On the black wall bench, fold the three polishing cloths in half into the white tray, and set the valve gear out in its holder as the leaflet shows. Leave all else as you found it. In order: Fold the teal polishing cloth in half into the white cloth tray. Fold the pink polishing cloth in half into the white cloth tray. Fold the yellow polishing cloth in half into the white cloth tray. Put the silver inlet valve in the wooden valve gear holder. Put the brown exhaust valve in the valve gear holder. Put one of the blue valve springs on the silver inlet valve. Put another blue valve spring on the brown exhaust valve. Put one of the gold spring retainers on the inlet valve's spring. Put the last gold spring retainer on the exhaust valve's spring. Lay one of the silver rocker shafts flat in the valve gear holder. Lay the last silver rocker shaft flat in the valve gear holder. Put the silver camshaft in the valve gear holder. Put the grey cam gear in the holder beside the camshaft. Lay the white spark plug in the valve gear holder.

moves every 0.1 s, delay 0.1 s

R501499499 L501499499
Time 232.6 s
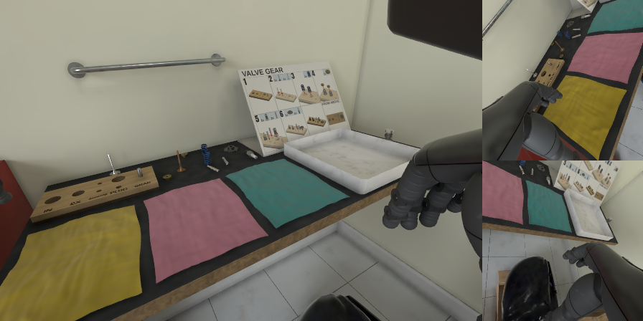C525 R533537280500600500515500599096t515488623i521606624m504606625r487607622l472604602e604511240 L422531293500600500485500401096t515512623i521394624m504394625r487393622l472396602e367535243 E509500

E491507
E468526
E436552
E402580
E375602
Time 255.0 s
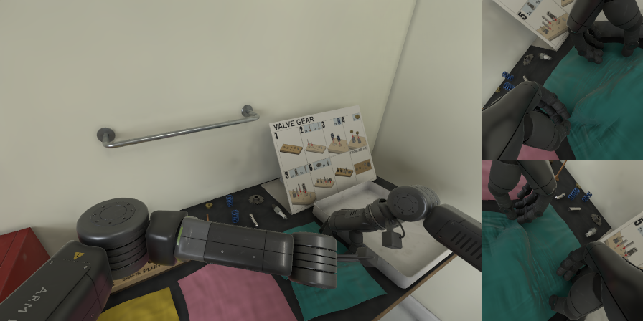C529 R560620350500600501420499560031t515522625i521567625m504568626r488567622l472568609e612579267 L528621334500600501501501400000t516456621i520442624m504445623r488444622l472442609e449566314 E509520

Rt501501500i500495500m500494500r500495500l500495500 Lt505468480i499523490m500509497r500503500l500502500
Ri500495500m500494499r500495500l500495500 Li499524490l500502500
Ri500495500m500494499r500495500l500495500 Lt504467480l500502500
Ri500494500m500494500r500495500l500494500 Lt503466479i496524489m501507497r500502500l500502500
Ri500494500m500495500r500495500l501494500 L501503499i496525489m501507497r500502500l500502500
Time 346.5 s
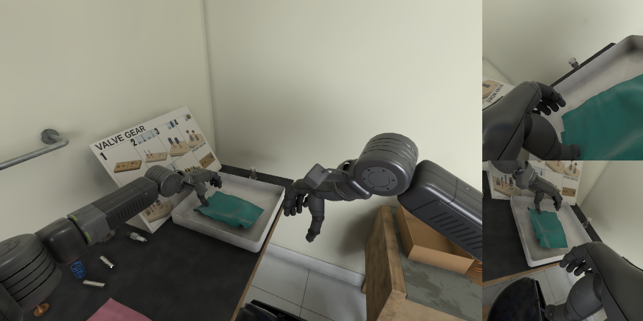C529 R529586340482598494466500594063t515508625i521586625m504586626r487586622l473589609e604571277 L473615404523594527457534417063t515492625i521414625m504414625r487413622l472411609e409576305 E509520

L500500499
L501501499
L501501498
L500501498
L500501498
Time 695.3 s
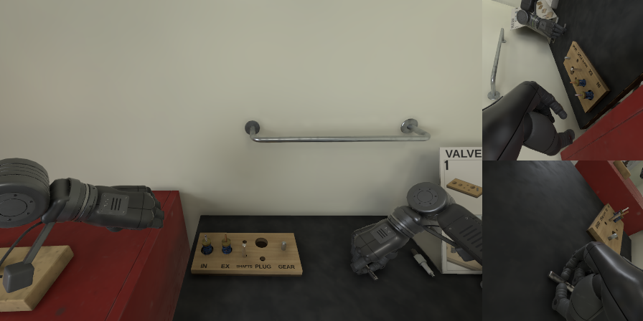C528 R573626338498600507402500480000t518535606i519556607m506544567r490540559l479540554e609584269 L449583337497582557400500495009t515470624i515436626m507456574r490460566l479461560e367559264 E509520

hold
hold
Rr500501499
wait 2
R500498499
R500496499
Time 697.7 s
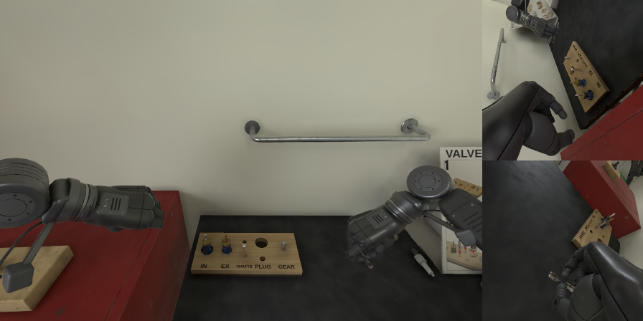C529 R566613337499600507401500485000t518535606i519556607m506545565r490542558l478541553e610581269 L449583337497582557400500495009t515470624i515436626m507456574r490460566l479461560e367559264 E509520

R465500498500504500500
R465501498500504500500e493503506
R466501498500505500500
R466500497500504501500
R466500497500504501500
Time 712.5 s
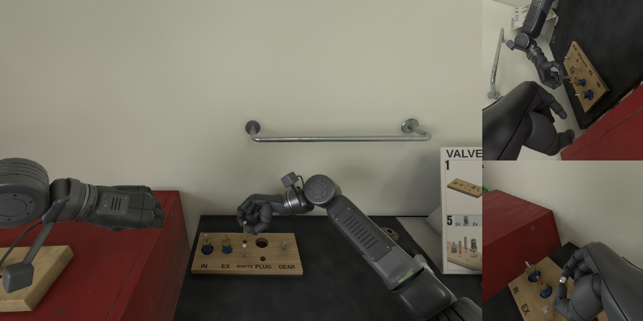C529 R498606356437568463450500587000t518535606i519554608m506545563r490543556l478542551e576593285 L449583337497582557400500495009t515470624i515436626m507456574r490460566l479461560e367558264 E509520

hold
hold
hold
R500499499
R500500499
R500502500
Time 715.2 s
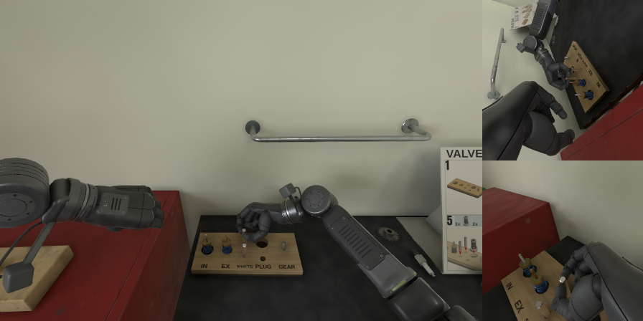C529 R497613356436567463450500587000t518534606i519554608m506545563r490543556l478542551e575596284 L449583337497582557400500495009t515470624i515436626m507456574r490460566l479461560e367558264 E509520

Rt500498500i500502500
Rt500498500i500502500
Rt500496500i500503500
Rt499492501i499510500m500499504r500499502l500499501
Rt499495500i499509499m500498507r500498506l501498505
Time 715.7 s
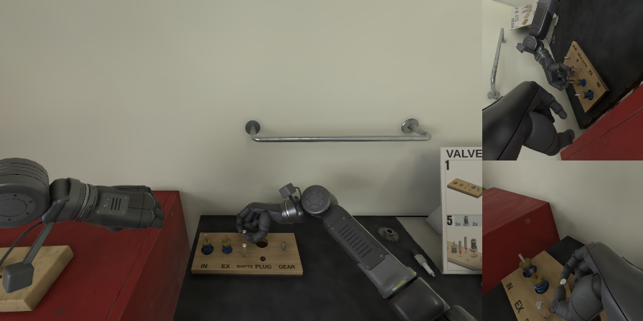C529 R497613356436567463450500587005t518531607i519558608m507545563r490543556l478542551e575596284 L449583337497582557400500495009t515470624i515436626m507456574r490460566l479461560e367558264 E509520

Rt500499499m500499507r500498504l500498504
Rm500500506r501497504l501499506
Rt500501500m500501504r501498504
Rl501500504
Rm500500502r500500502
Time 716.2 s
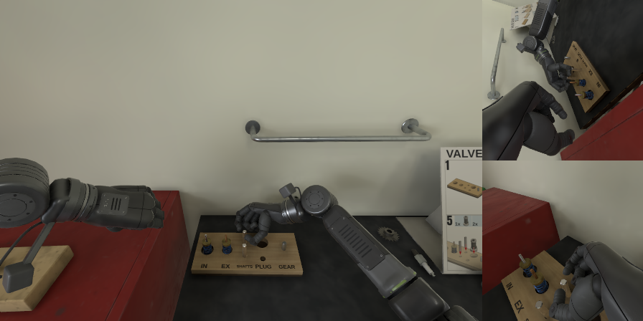C529 R497613356436567463450500587013t518527606i518566607m507543573r490539562l479539558e575596284 L449583337497582557400500495009t515470624i515436626m507456574r490460566l479461560e367558264 E509520

Rr499500502
Rr499501501
Rr500501501
Rr500501501
R501497498
R501491498
R501483499
R502473498500500499500
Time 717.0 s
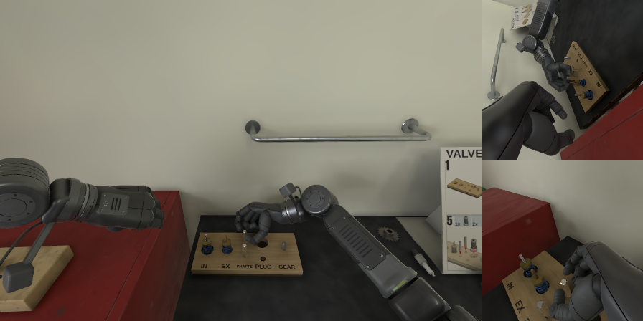C529 R497612356436567463450500587013t517527607i518566607m507543574r490540566l479540560e575596284 L449583337497582557400500495009t515470624i515436626m507456574r490460566l479461560e367558264 E509520

R506468496500502499500t500499500i500502500e511485504
R516473491499505497500
R525481486499508495500t499497500i499503500
R531487482499509494500
R533488481499510493500t499497500i499502500
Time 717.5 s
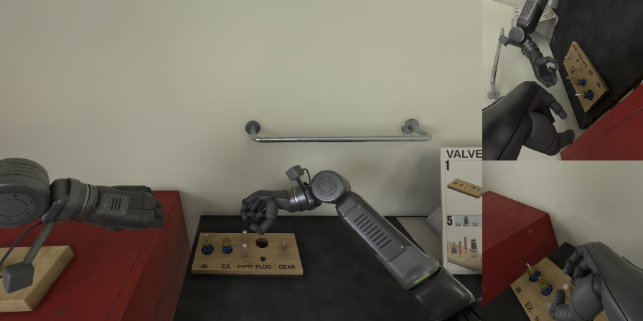C529 R503601353437570466456503590015t517526607i517569608m507543574r490540566l479540560e583591284 L449583337497582557400500495009t515470624i515436626m507456574r490460566l479461560e367559264 E509520

R534489481498510493500
R533488481498510493500t500498500i500502500
R533489481499510493500
R533489481499510493500t500497500i500503500
R534489481499510493500t500498500
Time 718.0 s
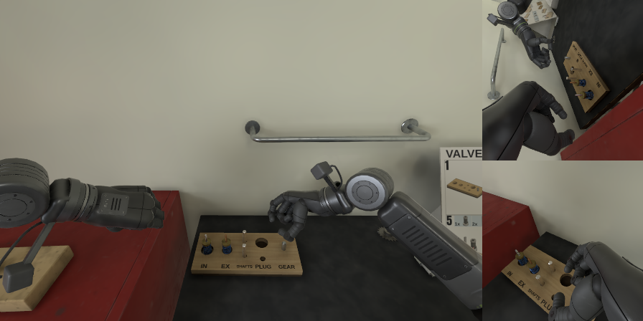C529 R518596344440576476473509596020t516522607i517572608m507543574r490540566l479540560e599588276 L449583337497582557400500495009t515470624i515436626m507456574r490460566l479461560e367559264 E509520

R532489482498510493500t500498500
R526491485499508495500i500501500e520487487
R519493489499506496500
R510496494
hold
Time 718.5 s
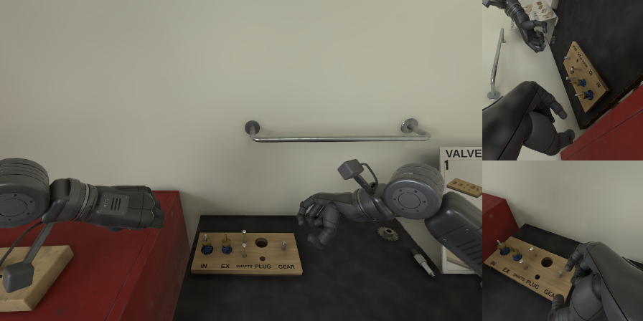C529 R532592337445582483489513599024t517520607i517574608m507543574r490540566l479540560e610583268 L449583337497582557400500495009t515470624i515436626m507456574r490460566l479461560e367559264 E509520

hold
hold
R501499499
hold
Rt500498504i500504506m499500505
Rt501489513i501515515m499506524
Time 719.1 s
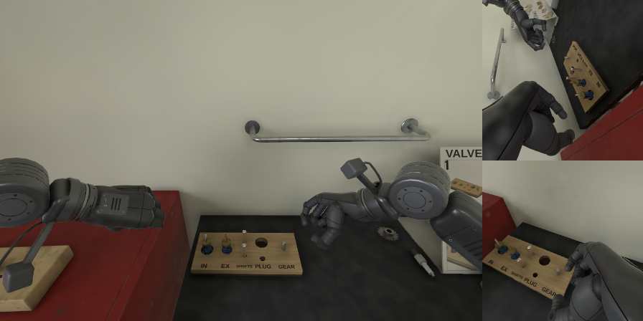C529 R533591337445582483490513599024t517519607i517574608m506543575r490540566l479540560e611582268 L449583337497582557400500495009t515470624i515436626m507456574r490460566l479461560e367559264 E509520

Rt502479517i502525516m499530544
Rt498473511i504522509m496553542
Rt499481504i506514501m501554524
Rt498491499i505506499m503533505
Rt499496499m503515500
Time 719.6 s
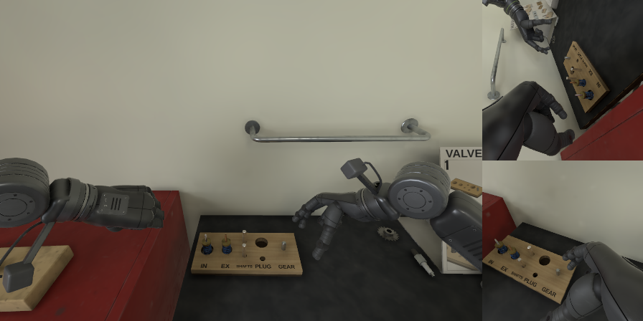C529 R533591337445582483490514599096t516490624i522604625m504598626r490540566l479540560e611582268 L449583337497582557400500495009t515470624i515436626m507456574r490460566l479461560e367559264 E509520

hold
hold
hold
R510498495500501499500t500503501i500494501m500497500
R521497490500503498500t500505501i500493501m500495499
R536495485499506497500t500504501m500496500
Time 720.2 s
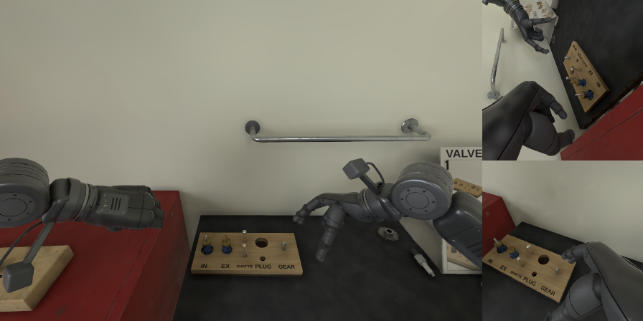C529 R535591336446583484491514599096t515489623i523602625m506605625r490540566l479540560e611582267 L449583337497582557400500495009t515470624i515436626m507456574r490460566l479461560e367558264 E509520

R545494481499507496500t500505501i500497500m500495500
R550494479499508495500t500504501m500498501
R550494478499508494500t500508502i500496501m500496501r500500498l500500498
R550495478499507494500t500504500i500498500m500496500r500500501l500499500
R550494479499507495500t500501500i500498500m500499499r500500499
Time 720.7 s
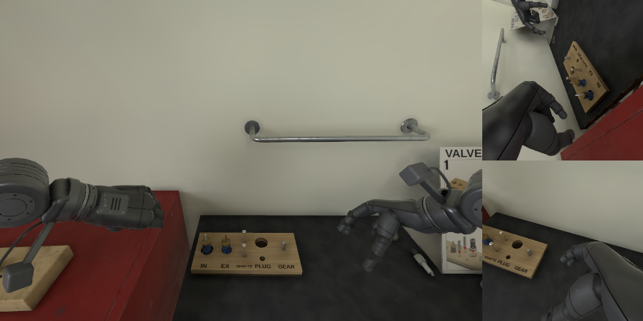C529 R557589327451586489505515599084t515498626i523596626m506598626r490540565l479540559e623578253 L449583337497582557400500495009t515470624i515436626m507456574r490460566l479461560e367559264 E509520

R550494479499507495500t500496499m500500499r500500501l500500501
R550494479499508495500t500501499i500497500m500496500
R550495478499508494500m500495500
R550494479499508494500i500496500m500495500
R549494479499507495500t500504500m500497500
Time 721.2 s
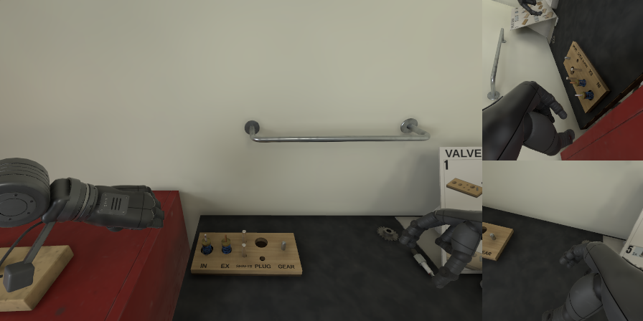C528 R582587317458590494519515597078t515499624i523593625m506593625r490540566l478539560e631571233 L449583337497582557400500495009t515470624i515436626m507456574r490460566l479461560e367559265 E509520

R550494479499507495500t500505500i500498500m500498500r500500499l501500499
R550495480499508495500t500502500i500498500m500498500r499500500l501500500
R549496481499508494500t500502500r499500500
R550496482499508494500t500506500i500496500m500496500r500500499l500500499
R550497484499508494500t500504500m500496500r501500500l500499500
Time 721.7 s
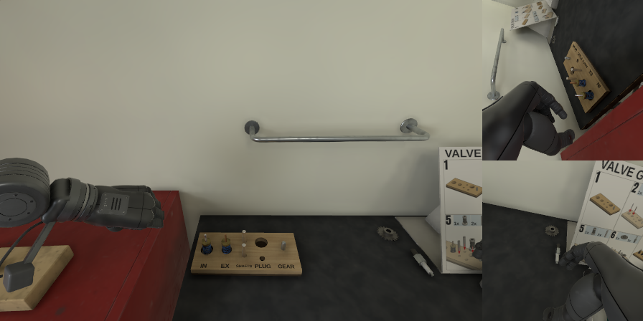C528 R607585307465594498533515593071t515504624i523589625m506590625r489540566l479539560e634561214 L449583337497582557400500495009t515470624i515436626m507456574r490460566l479461560e367559265 E509520

R551498485499508495500t500504500m500498500l500500499
R550500486499508495500i500498500m500498500r500500501l500500501
R552500488499508494500t500503500l500501500
R551501490499508494500t500506500i500497500m500496500r500500498l500500498
R551502491498509494500t500501500i500499500m500499500r500501500l501500500
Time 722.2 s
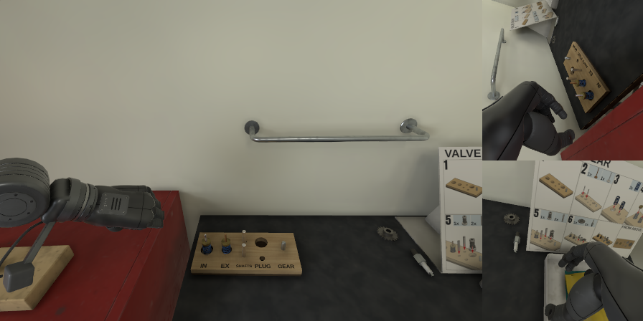C528 R633585300474596500547513587061t515509624i523585625m506586625r490540566l478539559e633553202 L449583337497582557400500495009t515470624i515436626m507456574r490460566l479461560e367559265 E509520

R552503491498509494500t500505500i500497500m500497500r500500499l501500500e500501498
R552503492499509494500t500499500i501499500m500499500r500500501l500500501
R552502493500508494500t499500500i501498500m500498500
R552503493499508494500t500499500i500499500
R552503494499509493500t500501500i500498500m500498500
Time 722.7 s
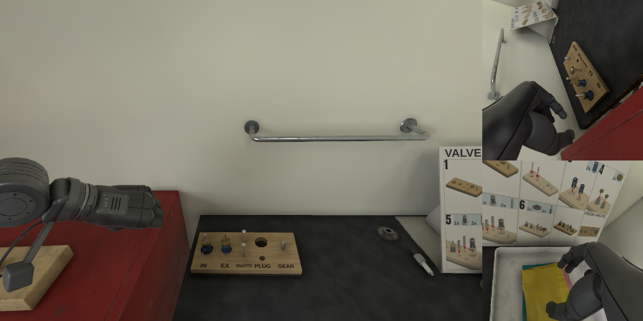C528 R659587296483598501560509579055t515512624i524582625m506583625r490540566l478539559e633553201 L449582337497582557400500495009t515470624i515436626m507456574r490460566l479461560e367559265 E509520

R552503494499509493500t500504500
R552503493499509493500t500502500i500498500m500498500
R552503493499508494500t500503500i500498500
R552503493499509494500t500506500i500496500m500496500r500500498l501500498
R552503494499509494500t500501500i500499500m500499500r500500501l501500500
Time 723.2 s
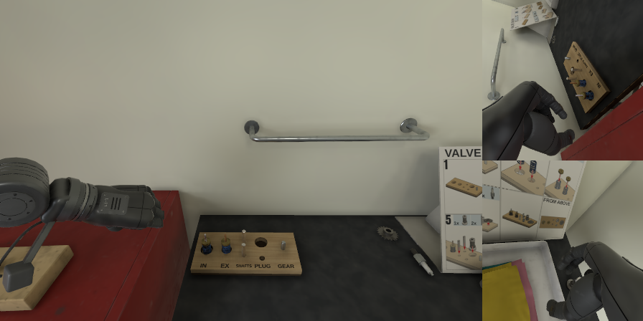C528 R686589292493600501572504570050t515515624i524579625m506580625r490540566l478539559e634557207 L449582337497582557400500495009t515470624i515436626m507456574r490460566l479461560e367559265 E509520

R550506494499508494500t500505499i500497499m500497499r500500499l500500499
R543517496499505495500t500498500i500499500m500499500r500500501l500500501
R535527498500503497500l500500501
R525529499
R517524499t500499500
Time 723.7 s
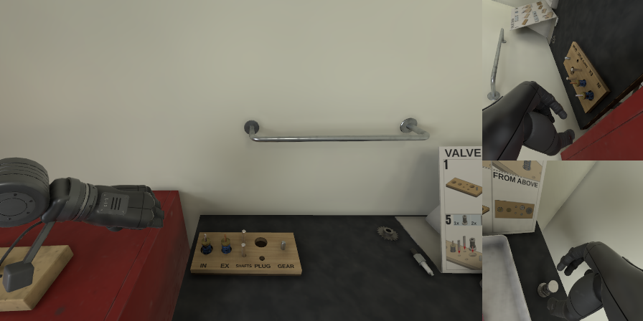C529 R708598290499600500578501562045t515517624i524577625m506578625r490540566l479539559e634564221 L449582337497582557400500495009t515470624i515436626m507456574r490460566l479461560e366559265 E509520

R508513500
R502504500
hold
hold
hold
hold
